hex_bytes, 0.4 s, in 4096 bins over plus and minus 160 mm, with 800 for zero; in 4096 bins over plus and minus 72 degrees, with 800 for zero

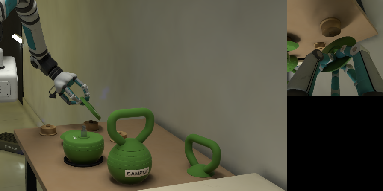R -223 488 1908, 75 63 -19, 66 -71 25, 7, tips 0 -10 143, 19 -10 141, 5 11 142, -7 11 142, -12 -12 141. Base. Camera 605, 1 23 97, 100 -4 0

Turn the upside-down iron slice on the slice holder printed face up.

82D72693175B7CEA2FD5880080080080080B7F38127FF803800800800800800800800800800
